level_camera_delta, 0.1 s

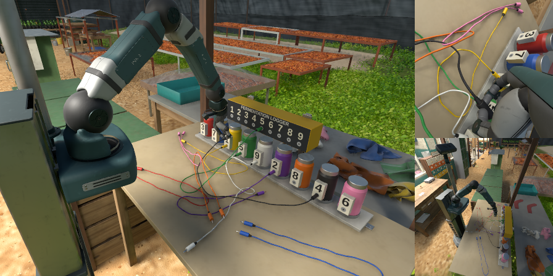R 95 516 986, 51 80 -30, -27 48 83, 0, tips 17 36 106, 19 58 107, 6 41 64. Base. Camera 1540, 0 46 89, 100 0 0

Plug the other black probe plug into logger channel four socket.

R534456492484482505500t504521487i504481487m500500500
